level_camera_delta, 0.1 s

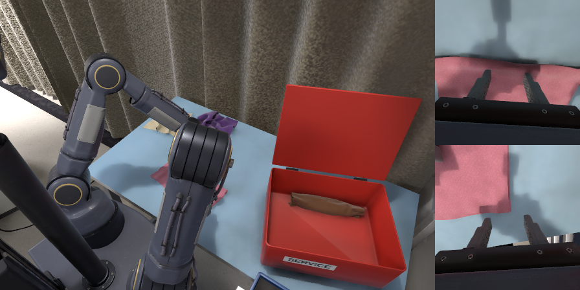R -57 811 498, 0 100 0, 77 0 -64, 55. L -87 841 667, -1 100 1, 77 1 -64, 56. Base. Camera 868, 0 72 70, 100 0 0

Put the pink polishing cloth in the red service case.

L501506501500500500500
